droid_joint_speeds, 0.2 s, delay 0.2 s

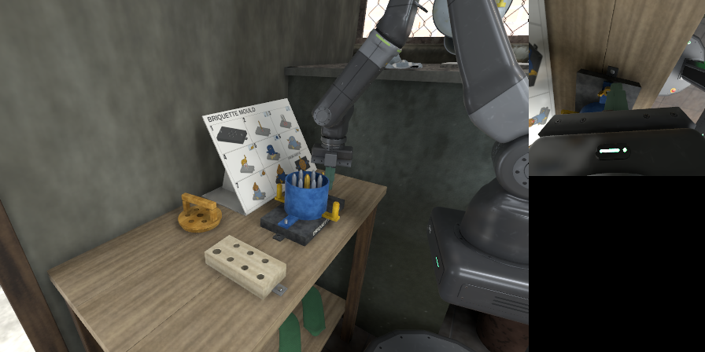R joints 11 39 106 0 35 74, 441 -142 60, 0 0 -100, -100 -8 0, 0. Torso joints 443. Camera 332 614 418, 36 -84 -41, -92 -39 0

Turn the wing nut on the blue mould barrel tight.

[-0.14, 0.11, -0.26, 0.00, 0.14, 0.14, 1.00, 0.000]
